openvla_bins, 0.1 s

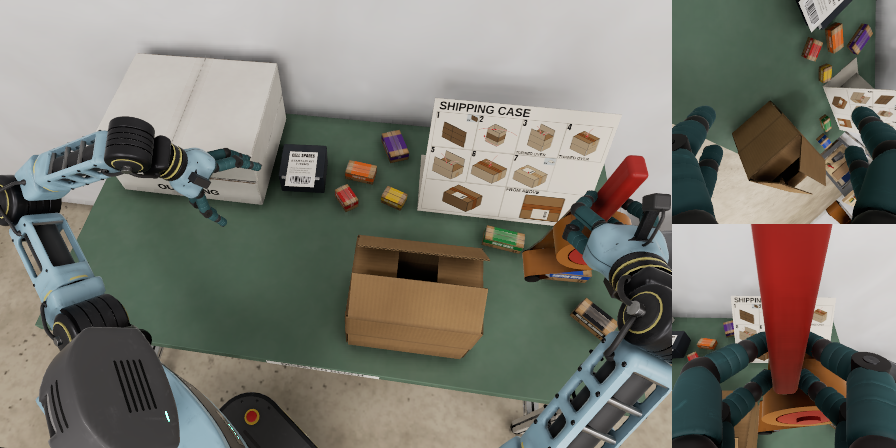R 364 -19 640, 16 -55 82, 99 10 -12, 15, tips 18 -15 130, 19 17 130, -19 17 131, -19 -15 131. L -198 -66 884, 52 24 82, 54 -83 -10, 107, tips 19 62 132, 19 -62 131, -19 -62 132, -19 62 132. Base. Camera 1062, -2 -51 -86

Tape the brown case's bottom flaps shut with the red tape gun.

128 137 142 128 128 128 1 128 128 128 128 128 128 128 128 128 128 128 128 146 135 125 117 131 121 201 128 126 127 128 130 127 128 129 127 128 126 128 128 128 128
